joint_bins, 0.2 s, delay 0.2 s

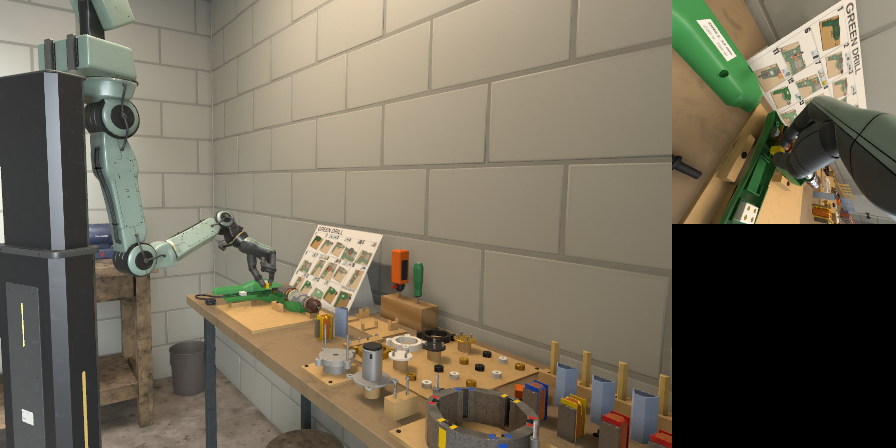R joints 10 3 108 -37 -82 11, 519 -214 80, -24 -40 -88, 82 -57 3, 0, tips 20 43 148, 22 69 150, 8 54 76, -13 51 68. Torso joints 755. Base. Camera -816 -1155 431, 89 44 -9, 45 -89 1

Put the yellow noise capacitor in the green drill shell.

130 124 131 131 133 138 0 128 128 128 128 128 128 128 128 128 128 128 128 128 128 128 128
